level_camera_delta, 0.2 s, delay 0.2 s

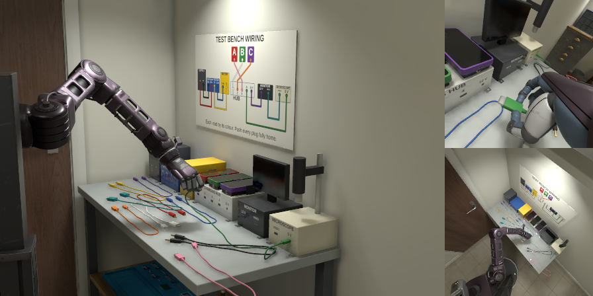R -86 425 1502, 21 95 23, 73 0 -68, 5, tips 15 26 90, 17 49 92, 6 38 52, -8 37 46, -18 35 43. Base. Camera 523, 0 19 98, 100 0 0

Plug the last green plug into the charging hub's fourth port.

R505529526500532500495t503519489i503482487m500500500r500500500l500500500 B500500500
